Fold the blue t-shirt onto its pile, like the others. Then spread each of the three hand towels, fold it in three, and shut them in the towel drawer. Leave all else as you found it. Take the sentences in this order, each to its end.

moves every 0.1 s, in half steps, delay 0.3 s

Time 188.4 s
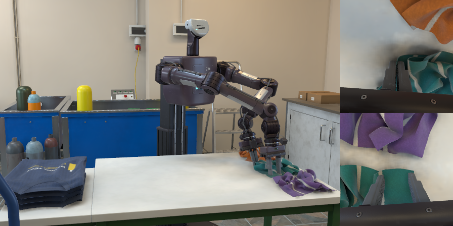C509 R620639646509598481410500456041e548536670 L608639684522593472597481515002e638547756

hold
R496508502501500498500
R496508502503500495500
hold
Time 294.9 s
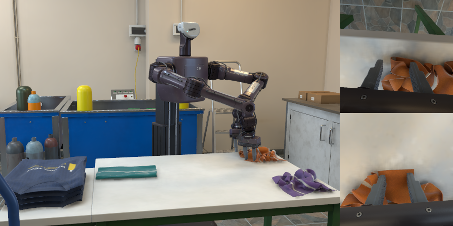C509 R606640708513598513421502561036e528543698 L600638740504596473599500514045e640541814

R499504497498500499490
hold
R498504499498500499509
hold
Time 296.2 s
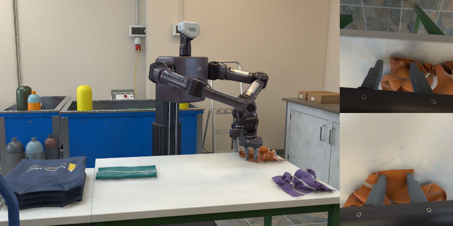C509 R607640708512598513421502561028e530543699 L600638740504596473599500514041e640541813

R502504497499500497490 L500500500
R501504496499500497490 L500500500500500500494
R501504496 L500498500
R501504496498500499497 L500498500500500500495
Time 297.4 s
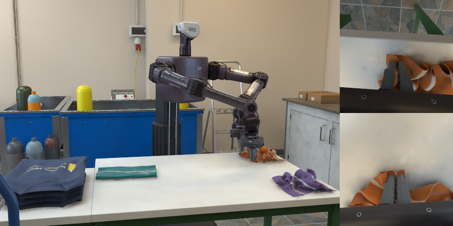C509 R609640706514598511421504561003e531543700 L601638741504596472599500514005e640541815

L500498500
L500498500
hold
L499500502500500500495
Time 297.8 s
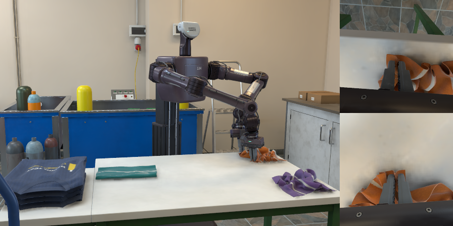C509 R610640705514598511421504561005e531542700 L601638741504596472599500514005e640541815

hold
hold
hold
hold
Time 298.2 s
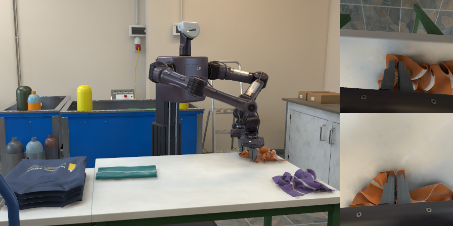C509 R610640706514598511421504561003e531542700 L602638741504596472599500514005e640541815

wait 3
L498498499
R494498501 L497492501
R493490500 L496486499
R491478499 L494476498
R491470496 L493472500
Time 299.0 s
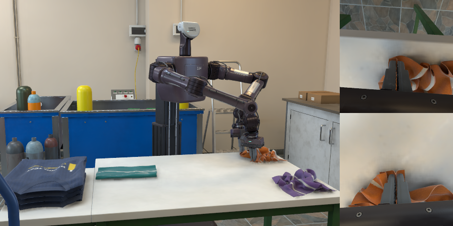C509 R609640706514598511421504561003e531542700 L602637741504596472599500514002e640540815

R491476496 L494476501
R493486500 L496484499
R496492499
hold
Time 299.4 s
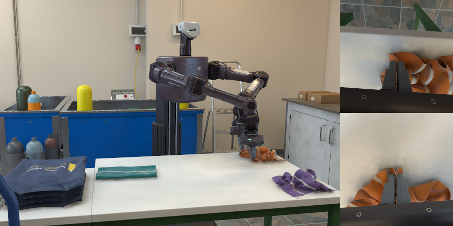C509 R608635705514598511421504561003e529539697 L601633741504596472599500514002e640538815

hold
hold
hold
hold
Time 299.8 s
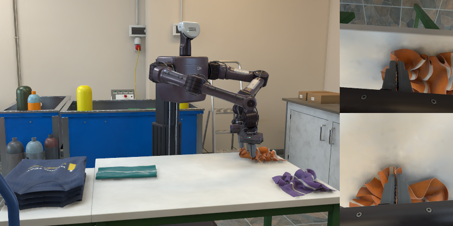C509 R608634705514598511421504561003e529539697 L601631740504596472599500514002e640538815

R496482495498500499500 L499484502501502498500
R492464487 L499466502503504495500
R489444481496498499500 L501450503504506493500e501466484
R485434476496496499500 L501440503506508494500
R485426473494496498500 L502432501507510493500
R483428474494498498500 L503430502507510490500
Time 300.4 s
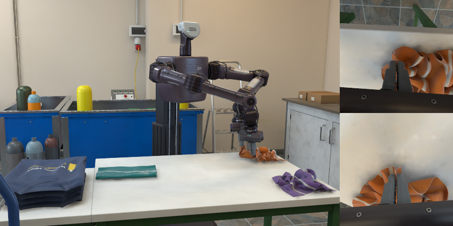C509 R607629703514598510421505561003e526535695 L601627741505596474599498512002e641534814

R482428473493498496500 L504430501506512487500
R482428473491500492500 L504430501504514486500e489420473
R478430471488502489500 L507426497504516483500e483396474
R476430472486502488500 L511424495505518482500e477402480
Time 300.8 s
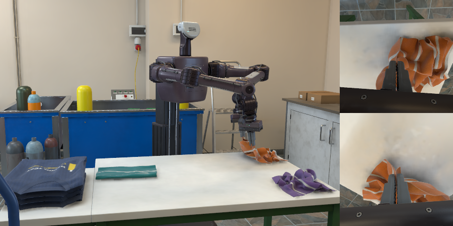C509 R605614697516599506420509559003e520526690 L602612741510597477600491504002e641526811

R476430472486502488500 L513424492505518482500e469408482
R478430471486504488500 L515424488506516480500e465410484
R479430474486504488500 L515424488506516480500e459412489
R475430476486504488500 L516424487503518481500e453414498
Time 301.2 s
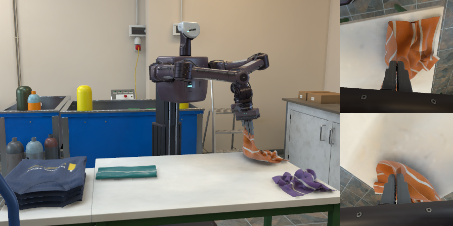C509 R600598690524597496421521558003e510519685 L605596740519596478597479491002e636504807

R476430479485504487500 L516424484502518479500e452418504
R477430480483506486500 L517424482500518478500e454432508
R476430482481506485500e458472498 L518426481498518477500e453436512
R478430483482508483500e457462503 L519428479494518477500e457448514
